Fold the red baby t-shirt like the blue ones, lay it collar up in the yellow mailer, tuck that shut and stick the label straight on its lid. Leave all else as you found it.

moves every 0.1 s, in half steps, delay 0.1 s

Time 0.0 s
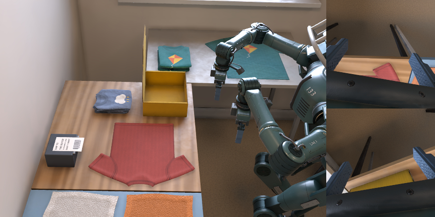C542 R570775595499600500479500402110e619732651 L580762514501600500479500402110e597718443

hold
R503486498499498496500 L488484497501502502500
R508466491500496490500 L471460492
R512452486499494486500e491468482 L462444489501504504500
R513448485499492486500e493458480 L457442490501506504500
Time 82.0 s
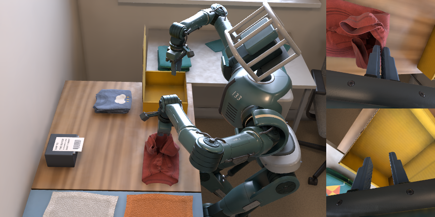C542 R522764614500600500441500419030e571719671 L505775524489595528505472596005e536710439

hold
hold
hold
hold
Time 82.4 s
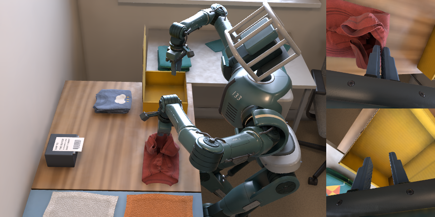C542 R522764614500600500441500419030e571719671 L505775524489595528504472596005e536710439

hold
hold
hold
hold
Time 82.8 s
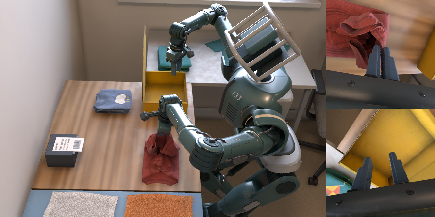C542 R522764614500600500441500419030e571719671 L505775524489595528504472596005e536710439

hold
hold
hold
L500498520497500502500
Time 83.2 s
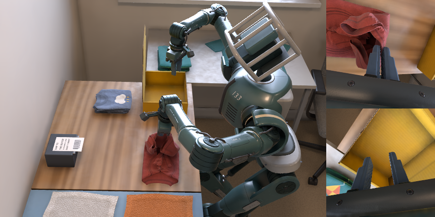C542 R522764614500600500441500419030e571719671 L505775524489595528504472596005e536710439

L500496540492500503500
L500498550491500504500
L500504546491500504500
L500510543492498503500
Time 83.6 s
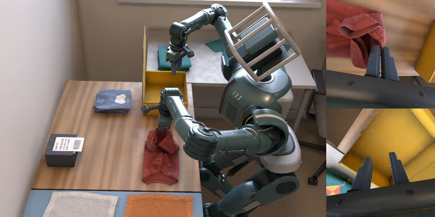C542 R522764614500600500441500419030e571719671 L505775533486597522505478597005e530706450

L500514543494498502500
L500520543494500502500
L500522543494500502500e482492559
L502526542494498502500
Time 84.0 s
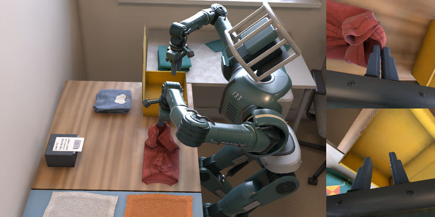C542 R522764614500600500441500419030e571719671 L505779542485597517505483598005e526705462

L502528539492498503500
L501532537492498503500
L500534536494500502500
L500536533494500502500
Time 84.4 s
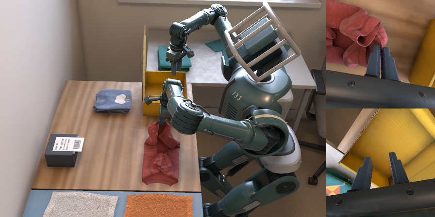C542 R522764614500600500441500419030e571719671 L505786550483598512504489599005e522706474

L499540531494498502500
L500542530494498502500
L501542527492498503500
L501544524492498503500
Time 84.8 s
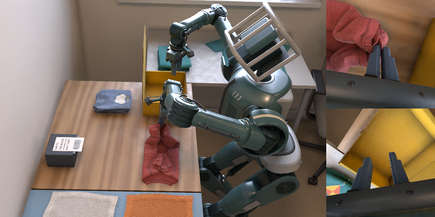C542 R522764614500600500441500419030e571719671 L505794556481598506503494600005e520709485

L500546523494498502500
L500546520494500502500
L499544516494500502500
L500528510
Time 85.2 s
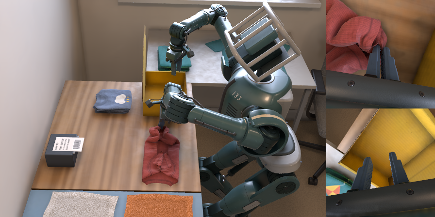C542 R522764614500600500441500419030e571719671 L505804560480598501502499600005e518715494

L500510503
hold
hold
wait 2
L500500500498500501505
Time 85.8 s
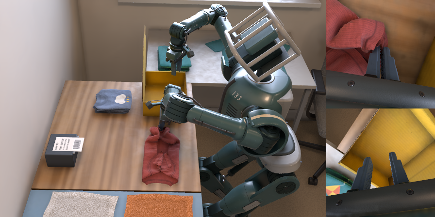C542 R522764614500600500441500419030e571719671 L505805561479598501502499600005e518715495

L501500502
L501500504500500500505
L499500506
L499502506500500500504
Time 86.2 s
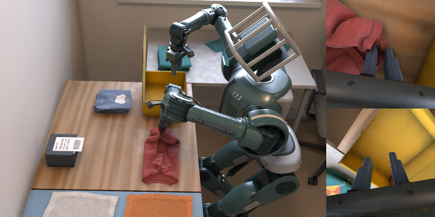C542 R522764614500600500441500419030e571719671 L505805561479598501502500600014e518716496

L500504507
L502504506500500500505
L501502504
L501502504499500498504
